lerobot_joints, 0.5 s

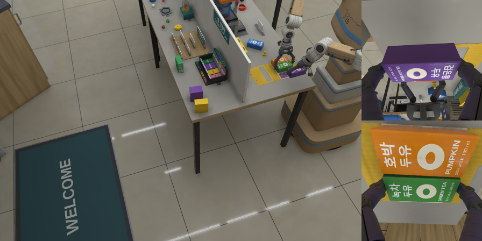R joints 100 2 -122 72 -50 20 -16, 452 -58 793, 0 20 -98, -100 -3 0, 98, tips 0 -58 147, 0 57 147. L joints 99 20 -100 85 -62 15 -20, 451 78 875, 2 -39 -92, 100 2 1, 98, tips 0 57 146, 0 -57 147. Torso joints 436. Base. Camera 1429 1253 2342, -12 -57 -81, -96 27 -5
{"right_j1.pos": 99.9, "right_j2.pos": 1.7, "right_j3.pos": -121.6, "right_j4.pos": 71.8, "right_j5.pos": -50.0, "right_j6.pos": 19.8, "right_j7.pos": -15.9, "right_grip.pos": 78, "right_thumb_x.pos": 0.0, "right_thumb_y.pos": -58.2, "right_thumb_z.pos": 146.6, "right_index_x.pos": 0.0, "right_index_y.pos": 56.5, "right_index_z.pos": 147.3, "left_j1.pos": 99.3, "left_j2.pos": 19.8, "left_j3.pos": -99.7, "left_j4.pos": 84.6, "left_j5.pos": -61.6, "left_j6.pos": 15.2, "left_j7.pos": -20.1, "left_grip.pos": 78, "left_thumb_x.pos": 0.0, "left_thumb_y.pos": 57.5, "left_thumb_z.pos": 146.5, "left_index_x.pos": 0.0, "left_index_y.pos": -57.3, "left_index_z.pos": 147.1, "t1.pos": 436.2, "forward.pos": 0.0, "left.pos": 0.0, "turn_left.pos": 0.0}

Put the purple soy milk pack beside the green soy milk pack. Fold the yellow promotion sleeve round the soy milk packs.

{"right_j1.pos": 99.6, "right_j2.pos": 1.7, "right_j3.pos": -121.7, "right_j4.pos": 71.7, "right_j5.pos": -49.9, "right_j6.pos": 19.7, "right_j7.pos": -16.1, "right_grip.pos": 66, "right_thumb_x.pos": 0.0, "right_thumb_y.pos": -54.2, "right_thumb_z.pos": 148.6, "right_index_x.pos": 0.0, "right_index_y.pos": 46.5, "right_index_z.pos": 149.3, "left_j1.pos": 99.4, "left_j2.pos": 19.8, "left_j3.pos": -99.7, "left_j4.pos": 84.6, "left_j5.pos": -61.7, "left_j6.pos": 15.3, "left_j7.pos": -20.1, "left_grip.pos": 66, "left_thumb_x.pos": 0.0, "left_thumb_y.pos": 48.8, "left_thumb_z.pos": 147.0, "left_index_x.pos": 0.0, "left_index_y.pos": -42.0, "left_index_z.pos": 148.0, "t1.pos": 436.3, "forward.pos": 0.0, "left.pos": 0.0, "turn_left.pos": 0.0}
